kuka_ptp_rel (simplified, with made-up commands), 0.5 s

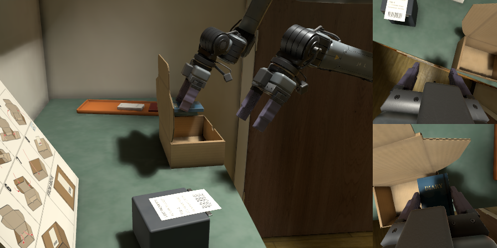R joints 15 19 -54 105 37 -89 31, 470 -100 921, 43 -11 -90, -23 -97 0, 77. L joints -16 -1 -13 127 39 -76 -34, 421 212 961, 53 -3 -85, -7 -100 -1, 77. Torso joints 539. Base. Camera 892 935 1242, -37 -87 -33, -92 38 2

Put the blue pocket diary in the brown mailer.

R: PTP_REL {A1 8.57, A2 -13.45, A3 -7.09, A4 -15.75, A5 -1.51, A6 0.89, A7 5.13}
R: GRIP(66.9)
L: PTP_REL {A1 0.02, A2 0.05, A3 -0.14, A4 -0.03, A5 0.09, A6 0.03, A7 0.07}
